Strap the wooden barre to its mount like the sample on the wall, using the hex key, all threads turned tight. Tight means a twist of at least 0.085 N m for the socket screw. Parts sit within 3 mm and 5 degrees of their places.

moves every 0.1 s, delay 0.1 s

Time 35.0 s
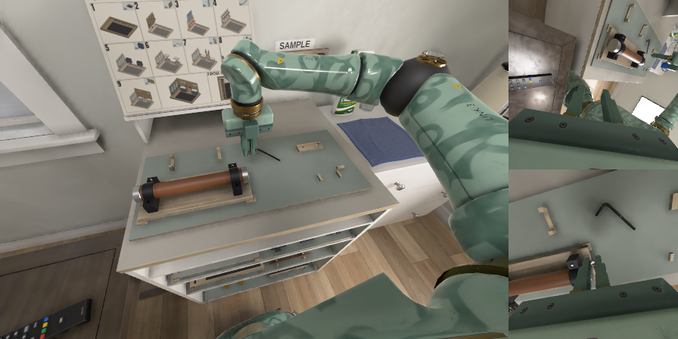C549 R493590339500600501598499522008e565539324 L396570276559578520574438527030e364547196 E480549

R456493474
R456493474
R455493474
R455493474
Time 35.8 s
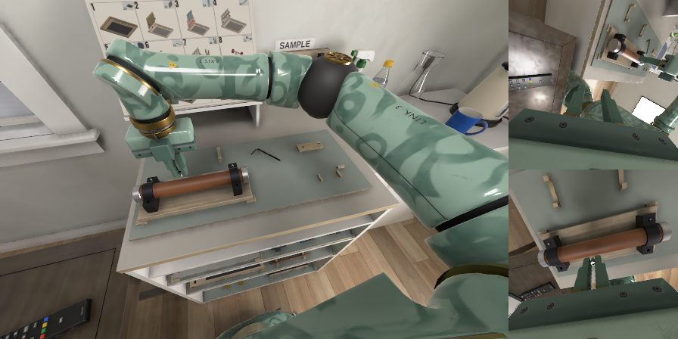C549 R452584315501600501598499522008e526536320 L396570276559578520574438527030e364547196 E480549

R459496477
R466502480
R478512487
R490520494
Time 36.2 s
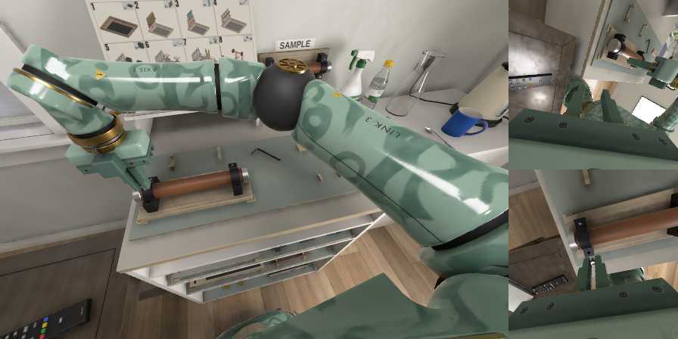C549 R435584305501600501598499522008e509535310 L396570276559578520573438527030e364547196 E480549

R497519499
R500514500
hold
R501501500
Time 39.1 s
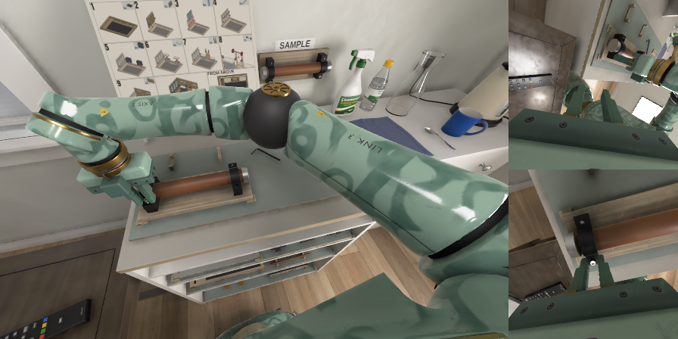C549 R434595304503600502597496522017e505541307 L396570276559578520573438527030e364547195 E480549

R520480510502496502500
R536488519503493503500
R545495524503492503500
R548498525503492503500
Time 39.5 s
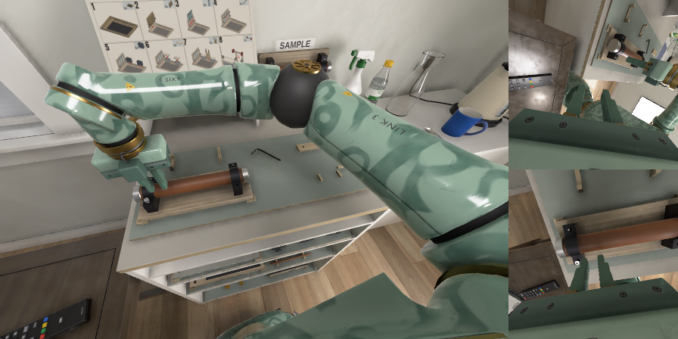C549 R445588310499600506596499529017e515537314 L396570276559578520573438527030e364547195 E480549

R549499524503491503500
R549499524503491503500
R549500524504491503500
R548500524504491503500e556504507
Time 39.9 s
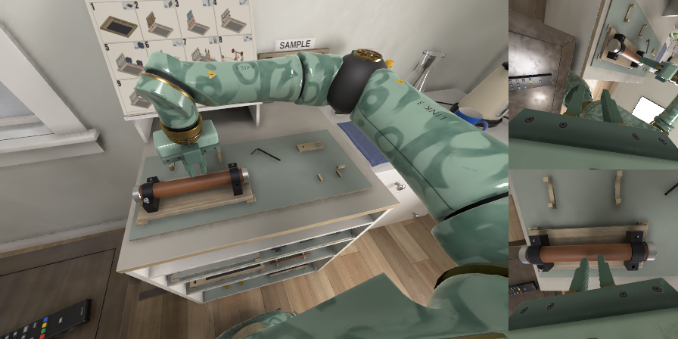C549 R463587319493599510592502540017e539536323 L396570276559578520573438527030e364547195 E480549

R548499524503491503500
R548499524503492503503
R548500524504492503500
R548500524504491503500
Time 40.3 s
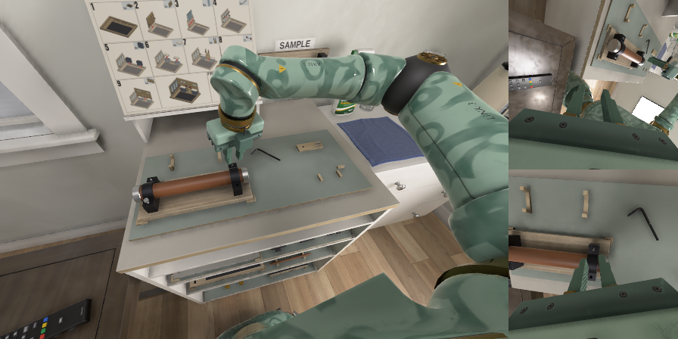C549 R484587330486598514585504552021e564538325 L396570276559578520573438527030e364547195 E480549

R547499524504491503500
R547498524504492503500
R548499524504492503500
R548499524504491503500
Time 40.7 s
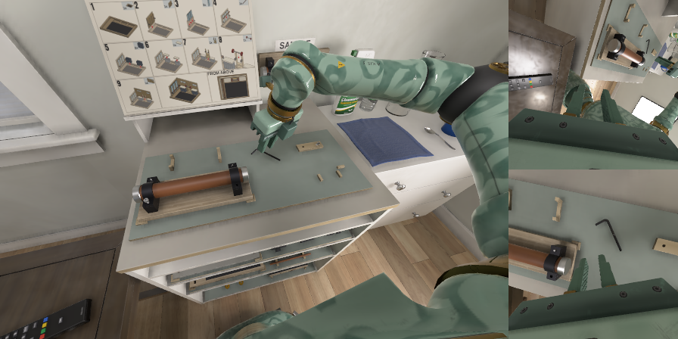C549 R507587342478596518576505565020e587539318 L396570276559578520573438527030e364547195 E480549

R548499524504491503500
R547499524504492503500
R547499524504492504500
R547499523504492503500
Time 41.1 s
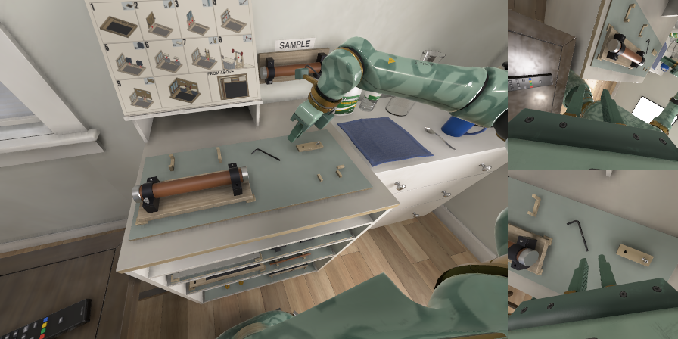C549 R528586353471593520567505574020e605541307 L396570276559578520573438527030e364547195 E480549

R548499523504491503500
R546500523504491503500
R539510520505492503500
R530520515505492503500
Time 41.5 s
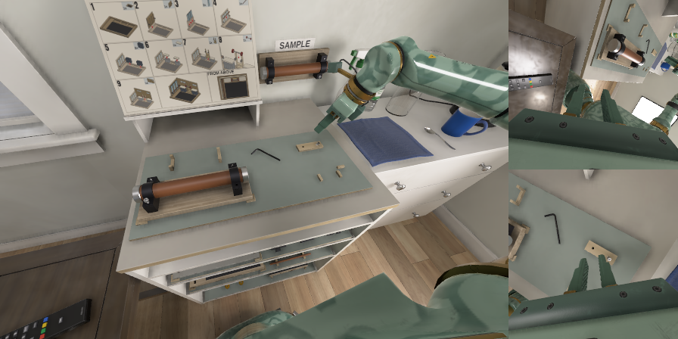C549 R548587363463590521556503583020e615541297 L396570276559578520573438527030e364547195 E480549

R517526508504493502500
R506527503504495502500
R501521500503497501500
R500514499502498500500
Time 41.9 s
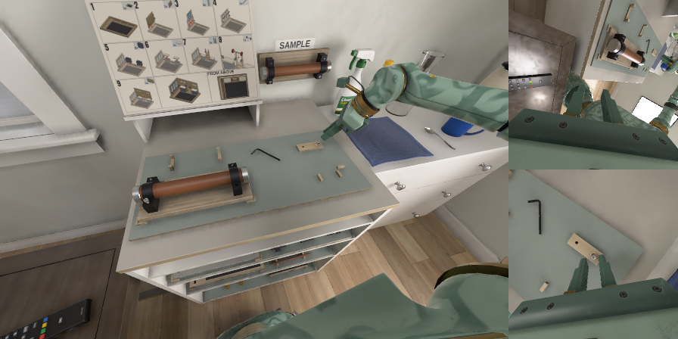C549 R554597367458588522548501588020e617544294 L396570276559578520573438527030e364547195 E480549

R500507499
hold
hold
R498502500499498498500
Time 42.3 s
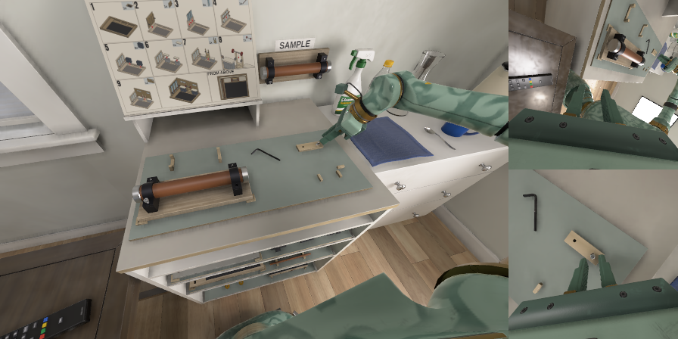C549 R554601367457587523546499589020e618545293 L396570276559578520573438527030e364547195 E480549

R497505501497497496500
R496507503497497495500
R495508502498497496500
R496508501
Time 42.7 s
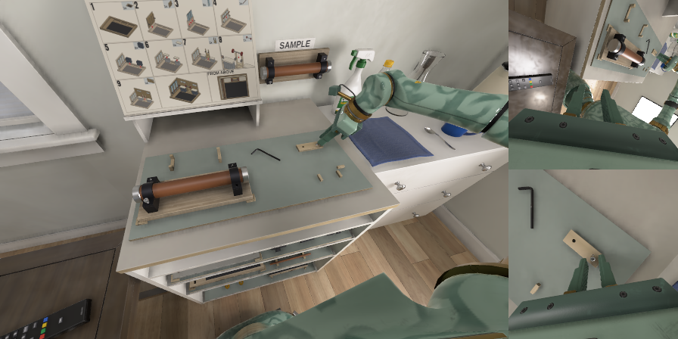C549 R553603367461590518543500590020e615546297 L396570276559578520573438527030e364547195 E480549

R497508501499500499500
hold
hold
hold
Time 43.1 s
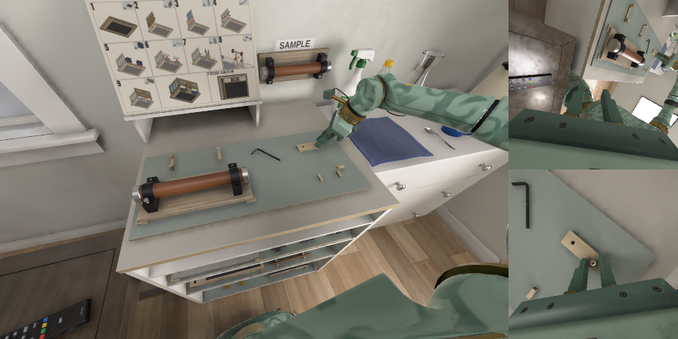C549 R552606368463591517542501591020e613547299 L396570276559578520573438527030e364547195 E480549

R500499499500500500480
hold
R500500500
hold
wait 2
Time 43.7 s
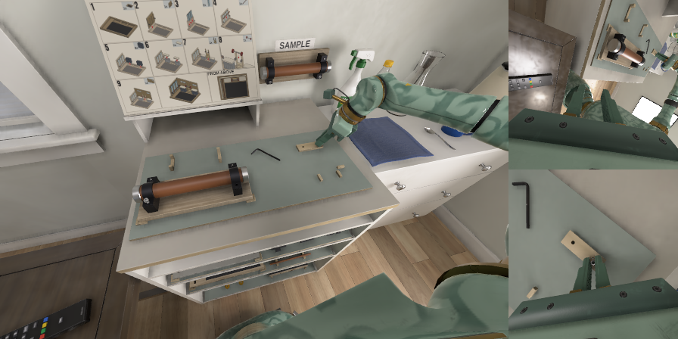C549 R552606368462591517542501591009e613547299 L396570276559578520573438527030e364547196 E480549

hold
R502496499
R503492499
R504491499
R502491498
R498485497499501500500
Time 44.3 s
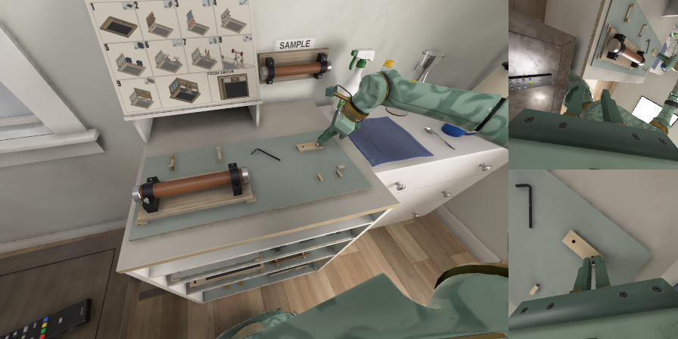C549 R553604368463591517542500591009e614546298 L396570276559578520573438527030e364547195 E480549

R492479494498503499500
R479480484497507497500e497491504
R466486475495511496500
R459490470493514495500
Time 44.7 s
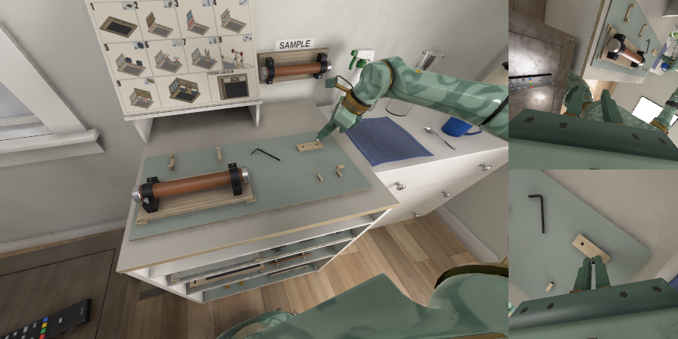C549 R548596364465592517547502588009e613543299 L396570276559578520573438527030e364547195 E480549

R457492469493515495500
R457491469493515495500
R458491468493514495500
R457491468493514495500
